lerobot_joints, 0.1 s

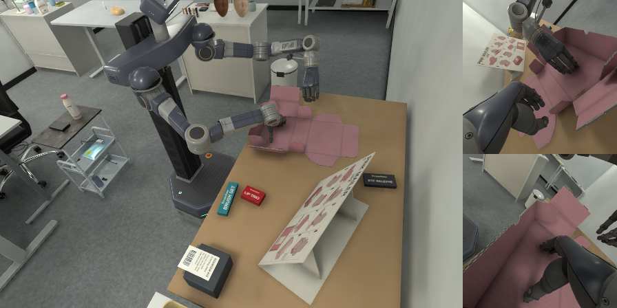R joints 14 75 -84 62 106 -66 -61, 513 43 796, 1 2 -100, -18 98 1, 96, tips 15 -10 124, 21 103 125, 4 104 125, -13 104 121, -28 102 103. L joints 36 76 -56 54 90 -87 -73, 618 225 898, 17 3 -99, -14 99 0, 21, tips 15 -29 125, 21 -65 126, 4 -65 125, -12 -65 122, -27 -67 109. Torso joints 467. Base. Camera 906 -851 1694, -41 55 -72, 87 48 -13
{"right_j1.pos": 14.4, "right_j2.pos": 75.0, "right_j3.pos": -84.4, "right_j4.pos": 61.9, "right_j5.pos": 106.0, "right_j6.pos": -66.0, "right_j7.pos": -60.9, "right_grip.pos": 100, "right_thumb_x.pos": 14.8, "right_thumb_y.pos": -9.7, "right_thumb_z.pos": 123.8, "right_index_x.pos": 21.2, "right_index_y.pos": 103.1, "right_index_z.pos": 125.1, "right_middle_x.pos": 3.9, "right_middle_y.pos": 103.9, "right_middle_z.pos": 124.8, "right_ring_x.pos": -12.5, "right_ring_y.pos": 103.8, "right_ring_z.pos": 121.3, "right_little_x.pos": -27.7, "right_little_y.pos": 102.2, "right_little_z.pos": 103.5, "left_j1.pos": 35.9, "left_j2.pos": 76.3, "left_j3.pos": -56.1, "left_j4.pos": 53.5, "left_j5.pos": 90.2, "left_j6.pos": -87.1, "left_j7.pos": -72.9, "left_grip.pos": 21, "left_thumb_x.pos": 15.1, "left_thumb_y.pos": -29.3, "left_thumb_z.pos": 124.5, "left_index_x.pos": 21.5, "left_index_y.pos": -64.7, "left_index_z.pos": 125.6, "left_middle_x.pos": 4.4, "left_middle_y.pos": -64.9, "left_middle_z.pos": 125.3, "left_ring_x.pos": -12.3, "left_ring_y.pos": -65.4, "left_ring_z.pos": 121.8, "left_little_x.pos": -27.4, "left_little_y.pos": -67.4, "left_little_z.pos": 109.3, "t1.pos": 467.3, "forward.pos": 0.0, "left.pos": 0.0, "turn_left.pos": 0.0}

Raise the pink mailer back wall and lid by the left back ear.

{"right_j1.pos": 12.8, "right_j2.pos": 75.2, "right_j3.pos": -85.9, "right_j4.pos": 60.5, "right_j5.pos": 104.7, "right_j6.pos": -66.1, "right_j7.pos": -59.8, "right_grip.pos": 100, "right_thumb_x.pos": 14.9, "right_thumb_y.pos": -10.0, "right_thumb_z.pos": 122.7, "right_index_x.pos": 21.2, "right_index_y.pos": 102.9, "right_index_z.pos": 125.3, "right_middle_x.pos": 0.8, "right_middle_y.pos": 110.5, "right_middle_z.pos": 126.2, "right_ring_x.pos": -12.5, "right_ring_y.pos": 104.0, "right_ring_z.pos": 121.3, "right_little_x.pos": -27.6, "right_little_y.pos": 102.4, "right_little_z.pos": 103.5, "left_j1.pos": 33.8, "left_j2.pos": 75.6, "left_j3.pos": -56.4, "left_j4.pos": 51.6, "left_j5.pos": 89.4, "left_j6.pos": -85.3, "left_j7.pos": -73.6, "left_grip.pos": 22, "left_thumb_x.pos": 14.4, "left_thumb_y.pos": -28.8, "left_thumb_z.pos": 124.5, "left_index_x.pos": 21.5, "left_index_y.pos": -64.7, "left_index_z.pos": 125.6, "left_middle_x.pos": 4.4, "left_middle_y.pos": -64.9, "left_middle_z.pos": 125.3, "left_ring_x.pos": -12.4, "left_ring_y.pos": -65.8, "left_ring_z.pos": 121.8, "left_little_x.pos": -27.4, "left_little_y.pos": -66.9, "left_little_z.pos": 109.4, "t1.pos": 466.5, "forward.pos": 0.0, "left.pos": 0.0, "turn_left.pos": 0.0}
